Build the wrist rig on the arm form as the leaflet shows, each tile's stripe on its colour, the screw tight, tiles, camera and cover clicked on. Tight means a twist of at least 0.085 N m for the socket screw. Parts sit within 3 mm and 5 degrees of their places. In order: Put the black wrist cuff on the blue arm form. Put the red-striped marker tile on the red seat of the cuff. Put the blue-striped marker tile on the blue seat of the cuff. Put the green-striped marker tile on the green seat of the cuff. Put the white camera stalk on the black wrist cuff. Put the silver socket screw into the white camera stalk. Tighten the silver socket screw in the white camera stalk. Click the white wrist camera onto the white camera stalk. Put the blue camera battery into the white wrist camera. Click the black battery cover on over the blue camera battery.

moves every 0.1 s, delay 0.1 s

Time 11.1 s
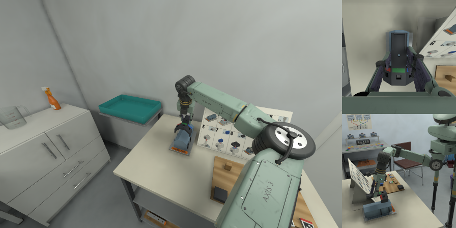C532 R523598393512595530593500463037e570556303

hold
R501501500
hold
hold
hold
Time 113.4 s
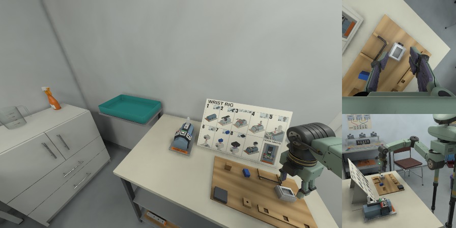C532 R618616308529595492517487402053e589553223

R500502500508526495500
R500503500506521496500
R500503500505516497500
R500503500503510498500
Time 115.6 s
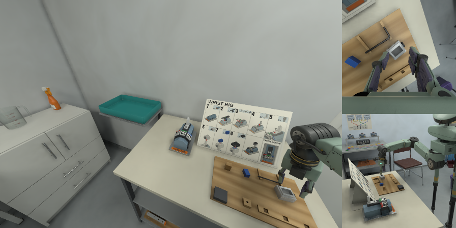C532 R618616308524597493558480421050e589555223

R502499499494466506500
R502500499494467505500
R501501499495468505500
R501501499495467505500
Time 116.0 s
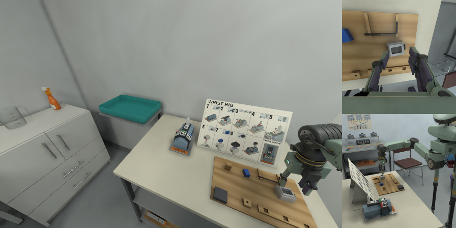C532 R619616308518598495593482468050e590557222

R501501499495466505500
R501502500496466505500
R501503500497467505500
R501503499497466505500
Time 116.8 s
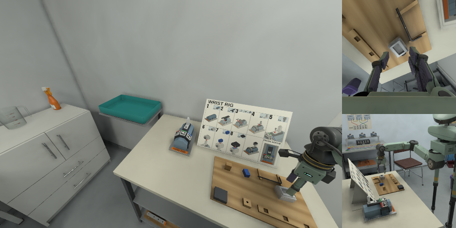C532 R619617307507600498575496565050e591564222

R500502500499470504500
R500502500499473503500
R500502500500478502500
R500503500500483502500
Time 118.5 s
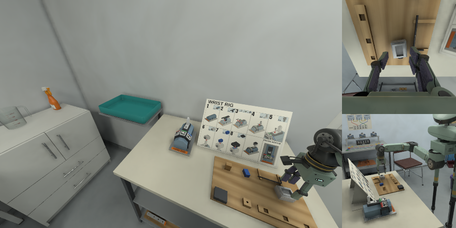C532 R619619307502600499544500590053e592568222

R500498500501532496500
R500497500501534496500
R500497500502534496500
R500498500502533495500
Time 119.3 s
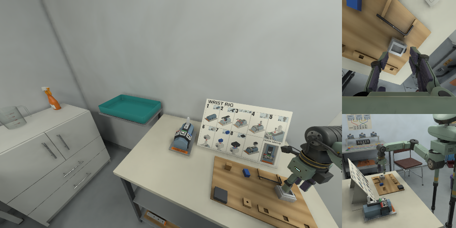C532 R619617308513599497598488518053e591561222

R499498500505534495500
R499498500505533495500
R499498500506533495500
R499498501506533495500
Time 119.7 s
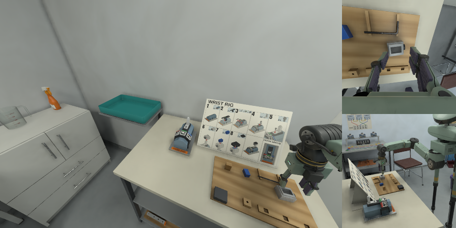C532 R619616308519598495590481461053e590557222

R499499501506533495500e500498502
R498499501507532494500
R498500501508533494500
R499501500508532494500
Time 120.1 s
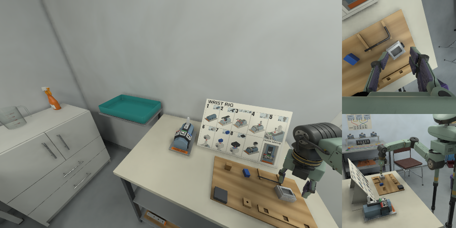C532 R618615308524597494558480421053e589555223

R500502500508532494500
R500502500508531494500
R500502501508530494500
R500502500508526495500
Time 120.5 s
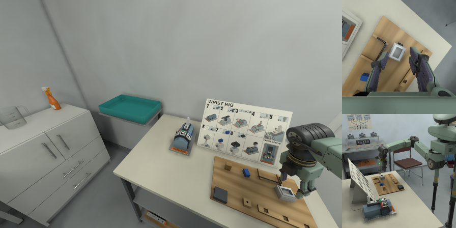C532 R618616308530595492512488401053e589553223

R500502500507521496500
R500502500505516497500
R500503500503510498500
R500504500501505499500
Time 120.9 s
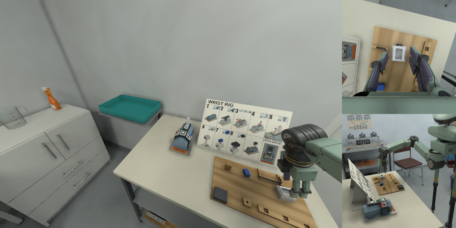C532 R618617308533594491478499402053e589553224

R500503500
hold
R500500500501500500500
hold
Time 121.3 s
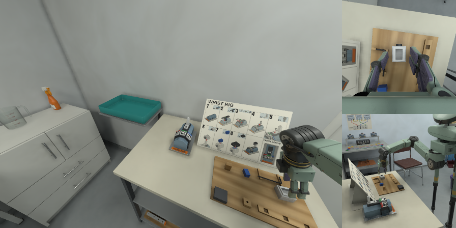C532 R618618308533594491473500404053e589553224

R500500500500500500500
hold
hold
R500499500499497501497
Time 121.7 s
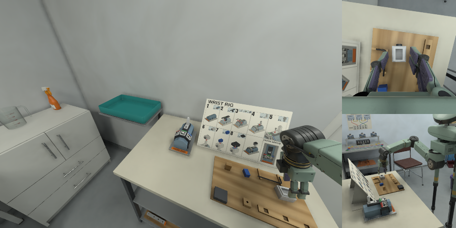C532 R618618308534594491473500404053e589553224

R500498500498494501500
R500498500496489502500
R500498500494483504500
R500498500493477505500
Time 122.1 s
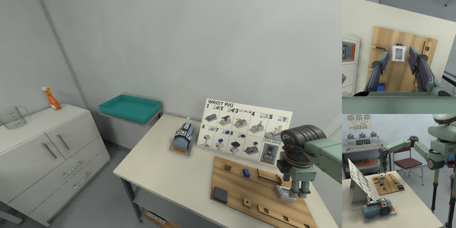C532 R618617308532594491483497402050e589553224

R500498500492472505500
R500498500492469506500
R500498500492468506500
R500498499492468506500
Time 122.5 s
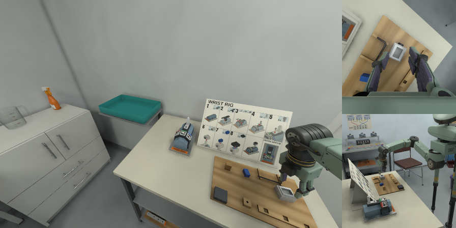C532 R618616308528596493524485404050e589553223

R500499499492468506500
R501499500493467506500
R501499500493467506500
R502499499494467505500
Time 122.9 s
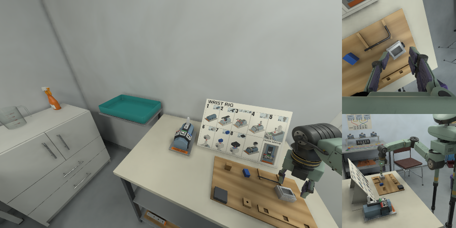C532 R618616308523597494564480425050e589555223

R502500499495467505500
R502501499495466506500
R501502500495467506500
R500502500495467505500e503511500
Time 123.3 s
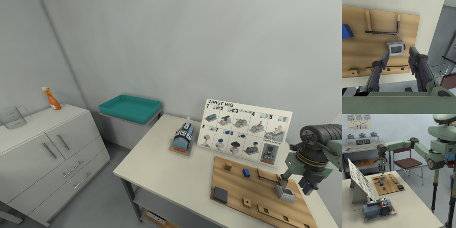C532 R619616308517598496595483474050e590558222

R501502499496466504500
R501502500497467504500
R500502500497467505500
R500502500497466505500
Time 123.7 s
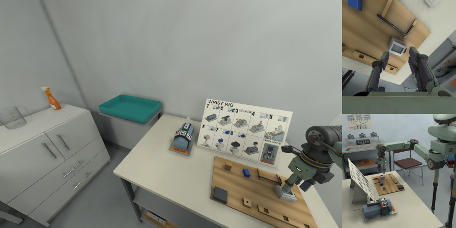C532 R619616308512599497596489525050e591562222

R500502500498466504500
R500502500499467504500
R500502500499468504500
R500503500499469504500
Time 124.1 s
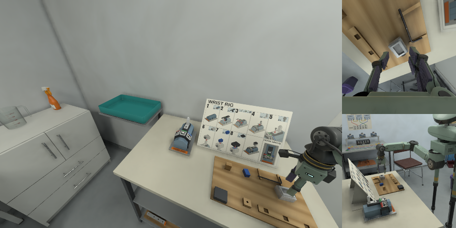C532 R619617308506600499572497570050e592565222

R500502500500472503500
R500502500500478503500
R500502500500483502500
R500504500500489501500
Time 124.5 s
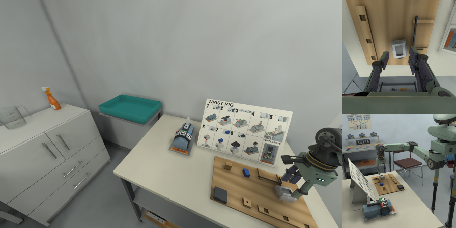C532 R619618307502600500541500591050e592568222

R500504500500495500500
R500503500500498500500
hold
R500500500
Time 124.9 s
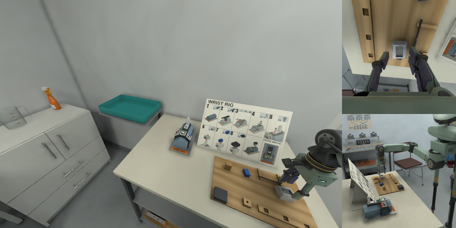C532 R619620307500600500527500596050e592569222

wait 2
R500502500
R500506500
R500512500
R500516500
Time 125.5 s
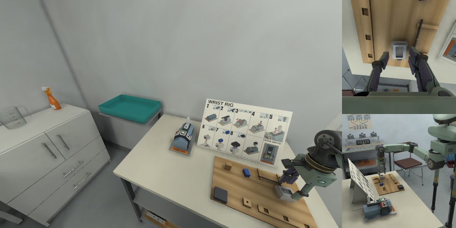C532 R619621308500600500527500596050e592570222

R500518499
R500517499
R500512500
R500508500
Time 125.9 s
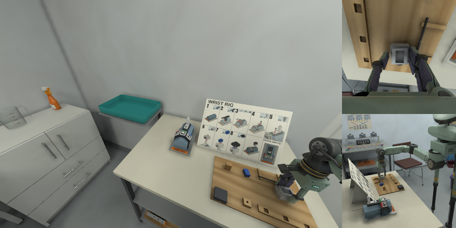C532 R619628307500600500527500596050e593573221

hold
hold
R500500500500500500460
R500500500500500500460
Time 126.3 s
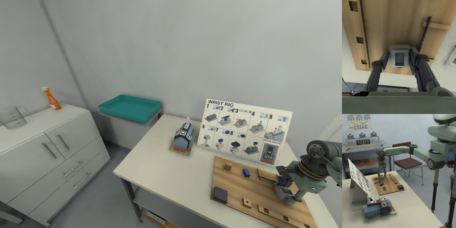C532 R619630307500600500527500596050e593574221

R500500500500500500460
R500500500500500500460
R500500500500500500490
R500500500500500500490
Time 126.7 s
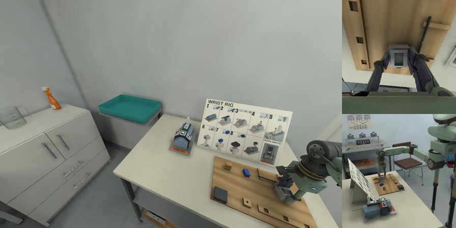C532 R619630307500600500527500596043e593574221

R500500500500500500490
hold
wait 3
R500495500
R500488501
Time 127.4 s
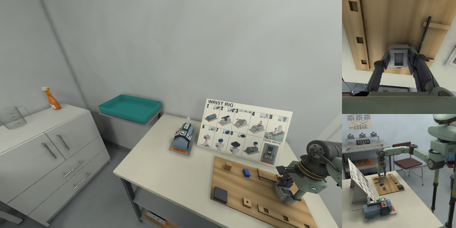C532 R619630307500600500527500596043e593574221

R498480502
R494475506501501500500
R484473515502504498500
R474473525503509496500
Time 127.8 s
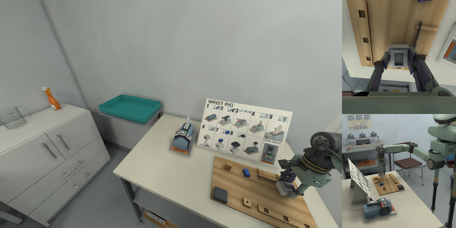C532 R617621309501600501529499596043e593570222

R467475533506515493500
R462476537510520492500
R460478538513523494500
R460480538514524496500e500488518
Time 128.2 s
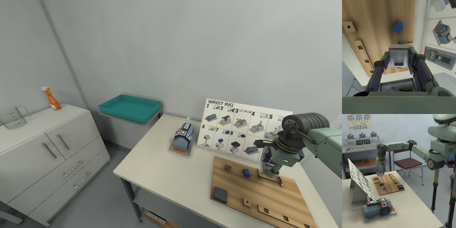C532 R604611322511599508547487587043e592562228

R458481540515524499500e501491524
R458482540514523502500e500489528
R459483539512523505500
R459483539511523508500
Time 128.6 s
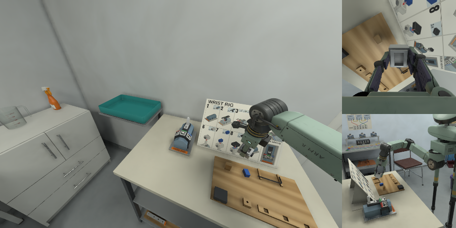C532 R584602342520595524577470557043e592557238

R458484539509522510500
R458484539506522511500
R457484540503523512500e489492553
R457486539500523513500e488503558
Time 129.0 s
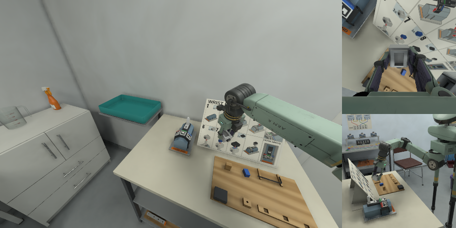C532 R567595357516595528593476528043e590551256

R456487539496524513500e481501561
R456488539493524512500e472493561
R456488539491524510500
R458490538489523508500
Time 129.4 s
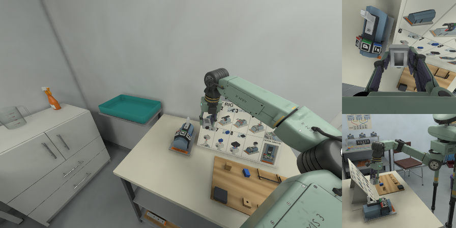C532 R546589377505599516599497489043e581549283

R460493536490519506500
R465498532493513503500
R472503526496508501500
R480509518498504500500
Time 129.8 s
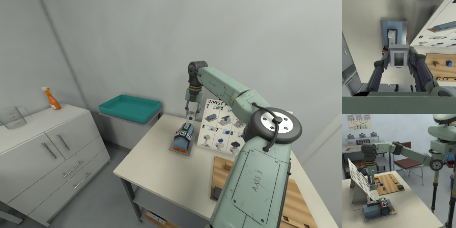C532 R529587392499600501593501463043e562547307

R490511509
R497509504
R500505501
hold
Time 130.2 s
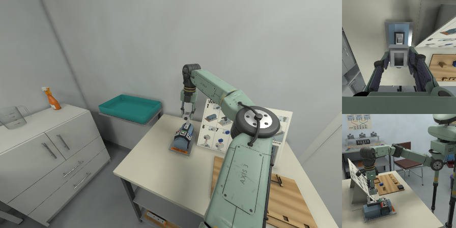C532 R525591396499600500592501461043e556549313

hold
R501500500
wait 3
R501501503500501500500
R503502506
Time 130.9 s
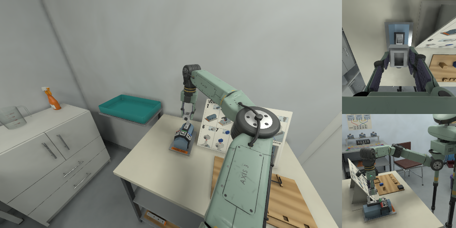C532 R525591396499600500592501462043e556550313

R506503511500501500500
R507504515501502500500
R506504513
R504505508
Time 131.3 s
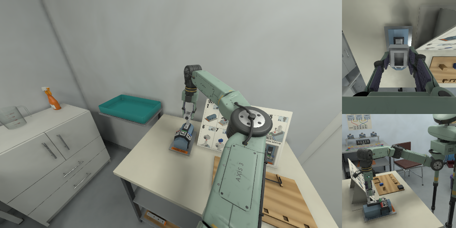C532 R528592400499600500591501459043e553551316

R502506504
R501507501
R500506500
R500504500
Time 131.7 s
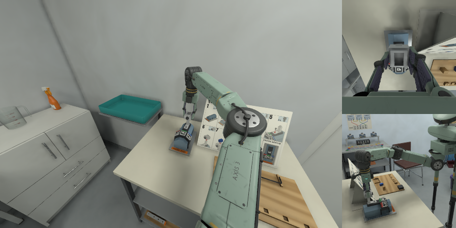C532 R529595402499600501591501459043e553553317

R500502500
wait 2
R500502500
R500504500
R500507500
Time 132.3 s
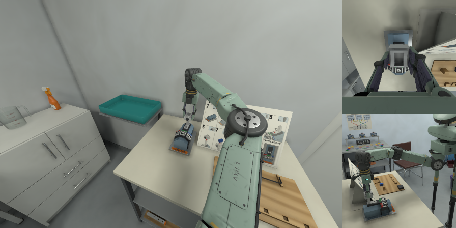C532 R529596403499600501591501459043e553553317

R500510500
R500512500
R500514500
hold
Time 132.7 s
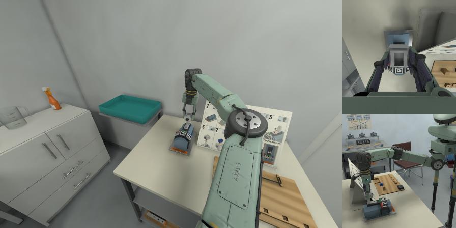C532 R529596403499600502591502459043e554554317

hold
R500512500
R500509500
R500505500
R500501500
R500498500
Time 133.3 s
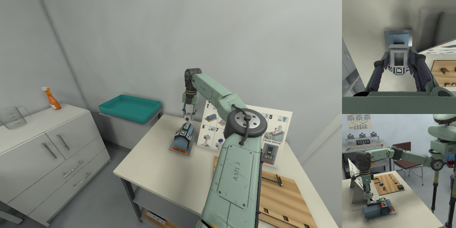C532 R529596403499600501591501459043e553553317

R501497500
hold
R500498500
hold
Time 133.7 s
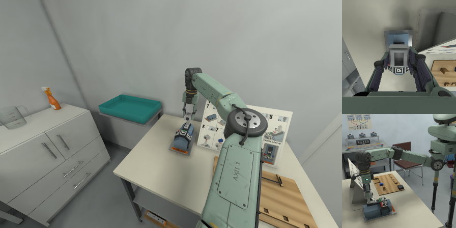C532 R529596403499600501591501459043e553553317

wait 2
R500500500
R500501500
hold
R500500499500500500510
hold
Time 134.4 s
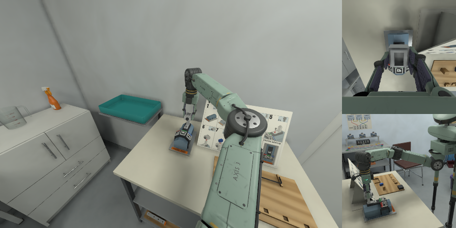C532 R529596403499600501591501459043e553553317

hold
hold
hold
hold
R500495500
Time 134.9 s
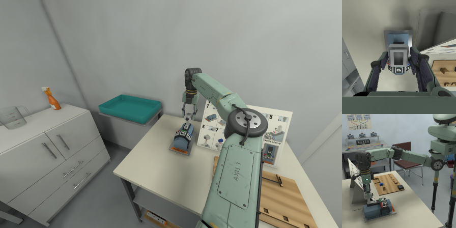C532 R529596402499600501591501459053e553553317

R500489500
R501480499
R504475496
R512476488503500500500
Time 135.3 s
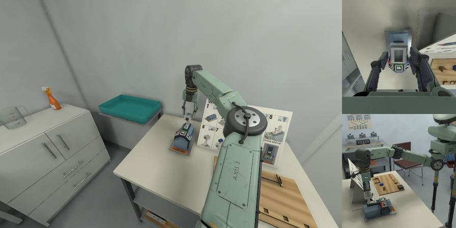C532 R529592402499600501591501459053e552551317

R521480477506499499500
R530485468511498497500
R533491464514497495478e552493443
R535497461513497494500e550508444
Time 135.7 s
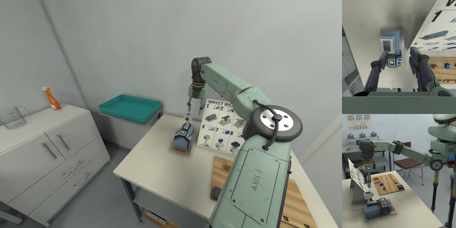C532 R537582393502599511592503461053e564545304

R537500459512497494500e544513444
R536504461508497494500
R536508460505496493500
R535513461502496494500
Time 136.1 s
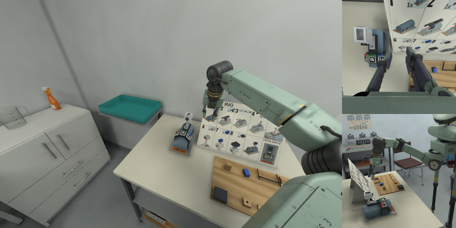C532 R553581376511595529594500465031e583548279

R534518462499497496500
R533522463496498497500
R532524463494497498500
R530527465493497500500
